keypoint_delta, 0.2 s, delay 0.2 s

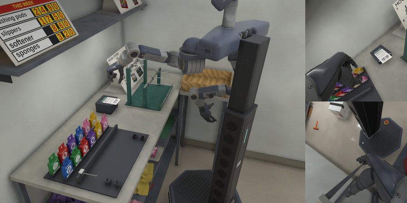R 439 966 1490, 68 43 59, 8 76 -64, 96, tips 15 -12 123, 21 106 124, 4 106 125, -13 107 122, -28 104 102. L -202 640 1309, -2 100 0, 94 2 -35, 17, tips 15 -24 124, 15 -70 126, 6 -43 74, -10 -41 66, -21 -39 59. Base. Camera 944, 1 51 86, 100 -1 0

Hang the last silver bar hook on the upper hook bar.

R500500500499499500500500500 L484537405500500500500500500t500500500i500500500m500500500r500500499l500500500 B500500500
